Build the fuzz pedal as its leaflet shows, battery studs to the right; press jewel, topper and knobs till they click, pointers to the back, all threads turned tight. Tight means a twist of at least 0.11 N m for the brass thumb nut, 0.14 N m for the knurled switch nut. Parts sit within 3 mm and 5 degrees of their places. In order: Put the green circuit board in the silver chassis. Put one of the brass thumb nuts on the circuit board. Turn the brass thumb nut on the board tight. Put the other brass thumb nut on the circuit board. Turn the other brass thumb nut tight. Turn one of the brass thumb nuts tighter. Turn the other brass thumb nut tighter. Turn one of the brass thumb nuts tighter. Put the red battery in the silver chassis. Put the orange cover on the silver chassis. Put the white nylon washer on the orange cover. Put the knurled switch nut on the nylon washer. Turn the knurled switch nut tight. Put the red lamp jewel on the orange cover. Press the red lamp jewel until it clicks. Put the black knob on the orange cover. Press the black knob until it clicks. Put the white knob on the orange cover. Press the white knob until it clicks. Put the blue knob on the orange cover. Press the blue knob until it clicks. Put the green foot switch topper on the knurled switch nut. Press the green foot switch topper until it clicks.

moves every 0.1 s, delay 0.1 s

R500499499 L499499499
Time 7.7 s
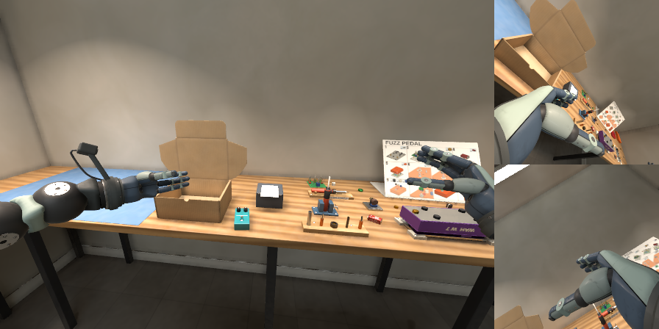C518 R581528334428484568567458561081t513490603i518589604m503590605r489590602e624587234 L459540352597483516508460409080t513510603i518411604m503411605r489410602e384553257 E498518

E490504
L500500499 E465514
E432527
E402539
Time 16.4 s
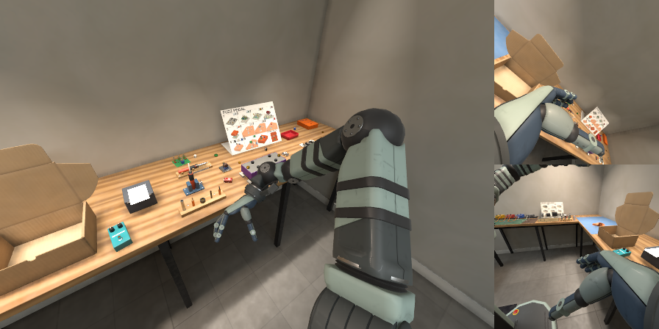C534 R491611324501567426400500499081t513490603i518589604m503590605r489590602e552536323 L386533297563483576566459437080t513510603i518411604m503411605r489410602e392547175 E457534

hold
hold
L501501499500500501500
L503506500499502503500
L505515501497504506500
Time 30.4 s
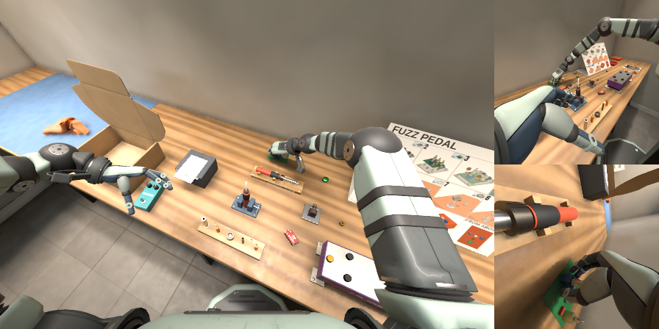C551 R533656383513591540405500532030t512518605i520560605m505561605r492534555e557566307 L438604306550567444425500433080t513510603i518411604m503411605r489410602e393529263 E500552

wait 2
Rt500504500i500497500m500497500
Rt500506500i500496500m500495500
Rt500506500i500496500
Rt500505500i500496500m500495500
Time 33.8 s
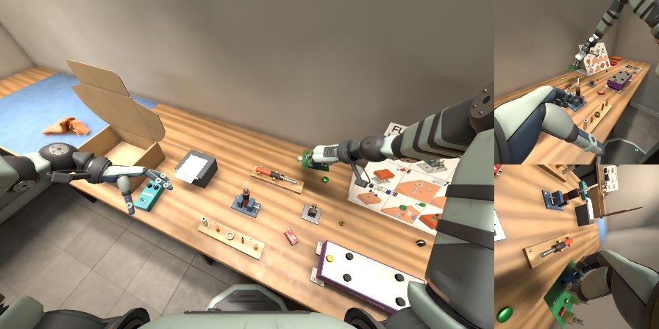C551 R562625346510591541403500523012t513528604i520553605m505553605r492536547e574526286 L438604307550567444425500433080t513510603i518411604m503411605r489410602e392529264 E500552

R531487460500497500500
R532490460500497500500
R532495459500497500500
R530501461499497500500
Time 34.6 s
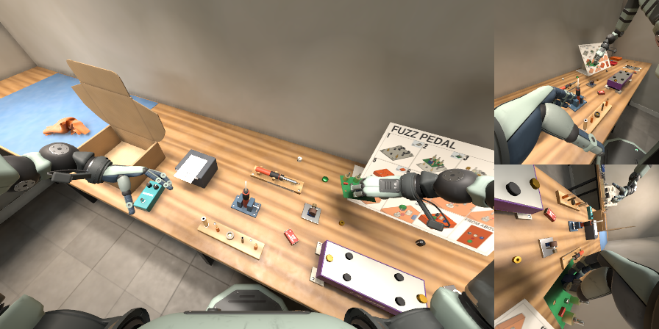C551 R584623317507590542401500516012t513528604i520553605m505553605r492536547e588521271 L438604307549567444425500433080t513510603i518411604m503411605r489410602e392529264 E500552

R503500495
hold
R500499499
hold
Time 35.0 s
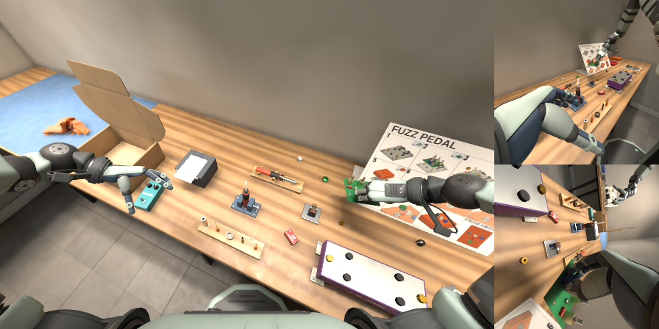C551 R585623316507590542401500516012t513528604i520553605m505553605r492536547e589521270 L438604307550567444425500433080t513510603i518411604m503411605r489410602e392529264 E500552

B499498496
B496492485
B491484469
B486475455
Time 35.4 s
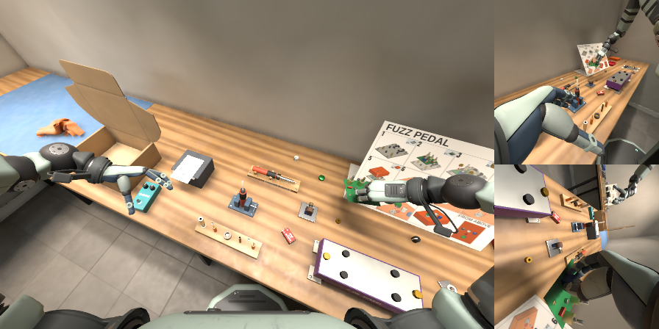C551 R586623315507591542401501516012t513528604i520553605m505553605r492536547e588521272 L439605306550566444425500433080t513510603i518411604m503411605r489410602e392529262 E500552

B481469443
B479465435
B478464432
B478464431
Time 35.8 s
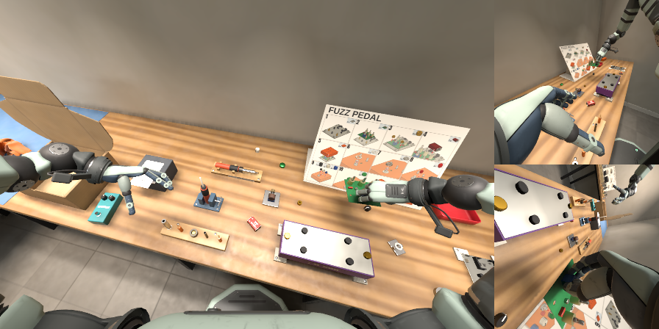C551 R585623315507591542401500516012t513528604i520553605m505553605r492536547e588521270 L438604306549567444425500433080t513510603i518411604m503411605r489410602e391529264 E500552

B480467436
B483472446
B486477457
B491485472
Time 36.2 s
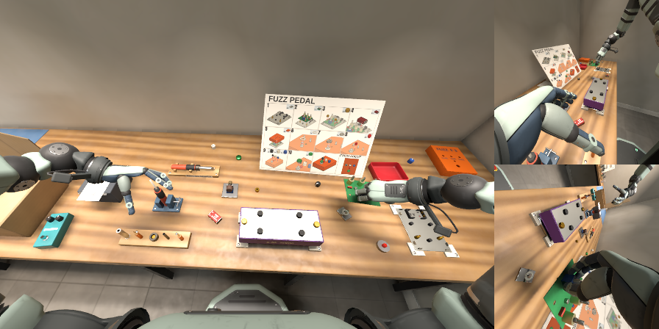C551 R585623316506590542401500516012t513528604i520553605m505553605r492536547e587521271 L438604307549567444425499433080t513510603i518411604m503411605r489410602e391529264 E500552

B497493487
hold
hold
hold
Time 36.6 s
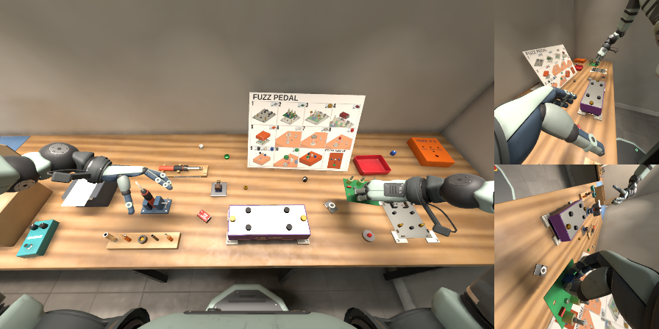C551 R585623316507591542401500516012t513528604i520553605m505553605r492536547e589521270 L438605307550567444425500433080t513510603i518411604m503411605r489410602e392530264 E500552

hold
hold
R510502496500499500500
R519506494500498500500
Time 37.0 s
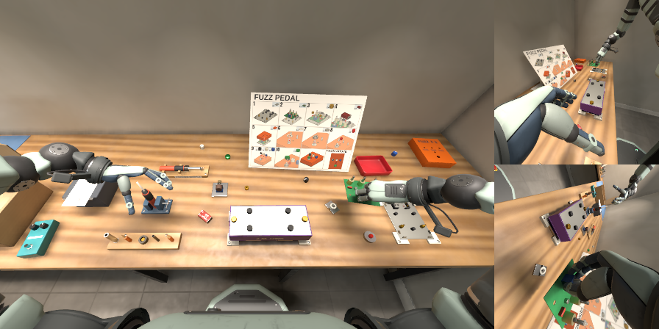C551 R587624315507591542401500515012t513528604i520553605m505553605r492536547e589522271 L438604307549567444425500433080t513510603i518411604m503411605r489410602e392529264 E500552

R530509492500497500500
R539511490500497500500t501520492i497488496r500501499
R544513487500497500500
R545514487500496500500
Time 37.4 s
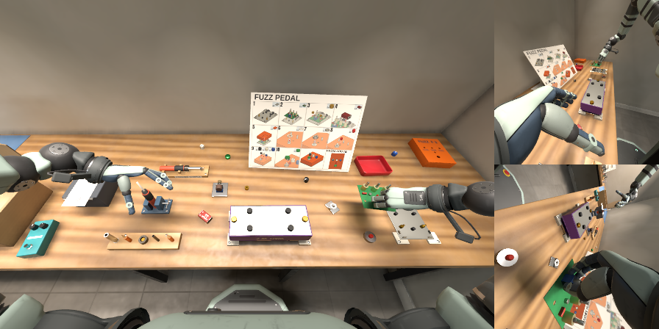C551 R602629311504591542401500511012t512528604i519553605m505553605r492536547e600529268 L438604307550567444425500433080t513510603i518411604m503411605r489410602e392529264 E500552

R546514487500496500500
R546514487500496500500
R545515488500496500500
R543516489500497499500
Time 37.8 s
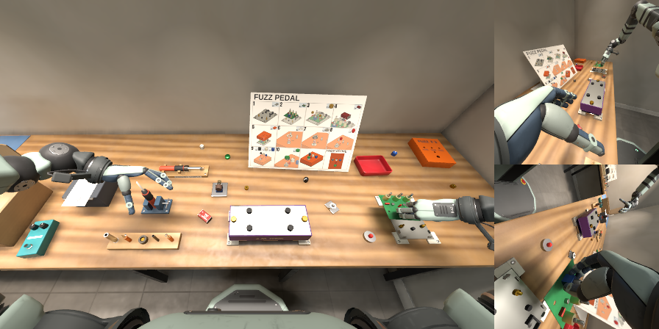C551 R623635306501591542400499504012t512528604i519553605m505553605r492537546e613543261 L438604307549567444425500433080t513510603i518411604m503411605r489410602e392529264 E500552

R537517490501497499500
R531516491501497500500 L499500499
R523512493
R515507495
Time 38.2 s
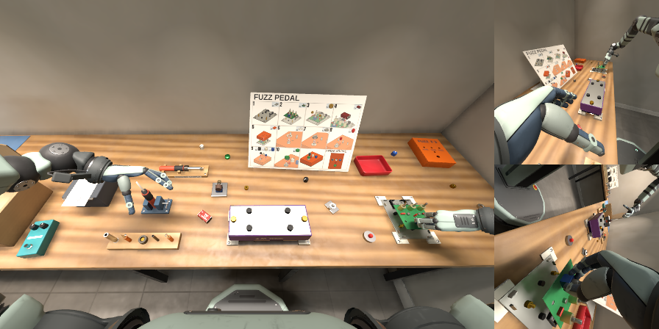C551 R636643302499590543400499500000t513539601i518546603m505546602r492537546e620559253 L438604307549567444425500433080t513510603i518411604m503411605r489410602e392529264 E500552

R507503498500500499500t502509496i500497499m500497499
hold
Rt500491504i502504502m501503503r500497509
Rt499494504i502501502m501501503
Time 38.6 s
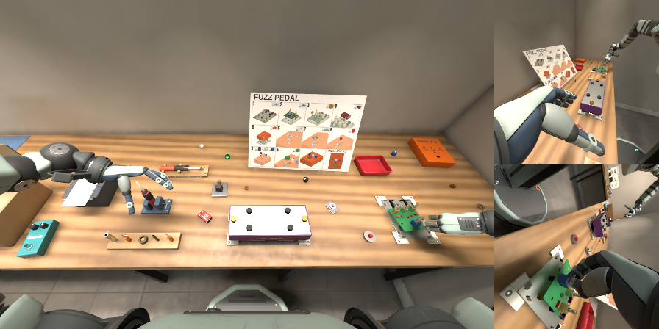C551 R639644302500590543400500500000t513539601i519548604m505546603r492535548e621561252 L438604307549567444425500433080t513510603i518411604m503411605r489410602e392530264 E500552

Rt499496503i501500501m500499502
Rt500501501i500496500m500497501
Rt500493500i500503500m500505500
R499499499t500489500i500507500m500509500
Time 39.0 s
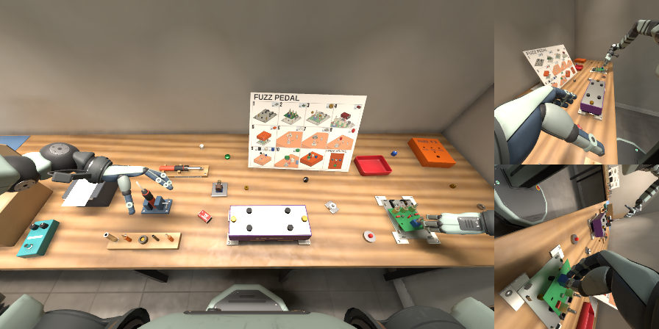C551 R639644302500590543400500500000t512534604i520547605m505546605r492534555e621561253 L438604307549567444425500433080t513510603i518411604m503411605r489410602e392530264 E500552

Rt500487500i500511500m500512500
Rt500487500i500511500m500512500
hold
Rt500495500
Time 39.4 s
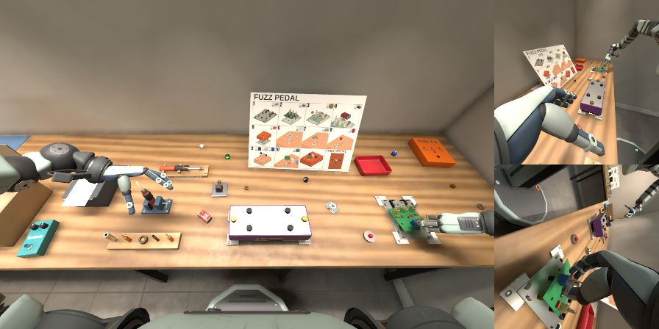C551 R639644302500590543400500500029t512519604i520560605m505560605r492534555e621561253 L438604307549567444425500433080t513510603i518411604m503411605r489410602e392529264 E500552

hold
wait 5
R498499499
hold
R498499499
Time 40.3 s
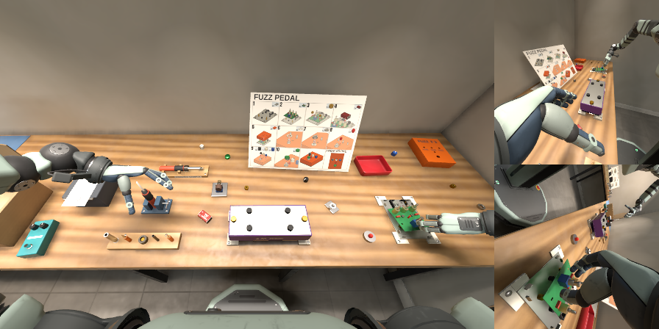C551 R638644302500590543400500500032t512517604i520561605m505562605r492534555e621561253 L438604307549567444425500433080t513510603i518411604m503411605r489410602e392529264 E500552

hold
hold
R499499501498498500500
R498499502496496500500
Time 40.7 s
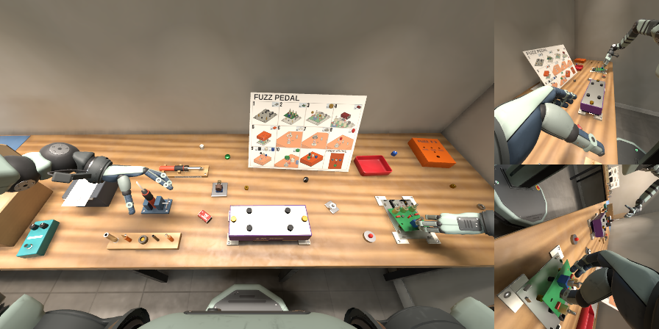C551 R638644303500591542400500499032t512517604i520561605m505562605r492534555e621561253 L438604307549567444425500433080t513510603i518411604m503411605r489410602e392529265 E500552

R497500503493494501500
R496500505492493500500
R496503505494494500500
R497506504495495500500
